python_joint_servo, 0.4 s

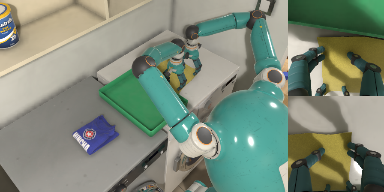R joints 139 72 -103 107 110 -80 -131, 499 -195 24, -3 -4 -100, -98 -17 3, 57, tips 0 -38 146, 12 37 147, -12 37 147. L joints 147 35 -103 91 -60 72 87, 472 -50 25, -1 -1 -100, 98 18 -1, 57, tips 0 38 145, 12 -36 147, -12 -36 147. Torso joints 336. Base. Camera -213 726 1003, 53 -44 -72, -65 -76 -1
right.servo_j([2.431, 1.256, -1.789, 1.866, 1.919, -1.402, -2.292])
right.gripper.move(0.057)
right.move_thumb(0.000, -0.038, 0.146)
right.move_index(0.012, 0.037, 0.147)
right.move_middle(-0.012, 0.037, 0.147)
left.servo_j([2.564, 0.619, -1.797, 1.591, -1.043, 1.249, 1.519])
left.gripper.move(0.057)
left.move_thumb(0.000, 0.038, 0.145)
left.move_index(0.012, -0.036, 0.147)
left.move_middle(-0.012, -0.036, 0.147)
torso.move(0.336)
base.move(0.000, 0.000, 0.000)

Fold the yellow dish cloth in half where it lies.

right.servo_j([2.415, 1.252, -1.792, 1.867, 1.907, -1.388, -2.289])
right.gripper.move(0.058)
left.servo_j([2.553, 0.614, -1.803, 1.594, -1.053, 1.235, 1.523])
left.gripper.move(0.058)
left.move_index(0.012, -0.037, 0.147)
left.move_middle(-0.012, -0.037, 0.147)
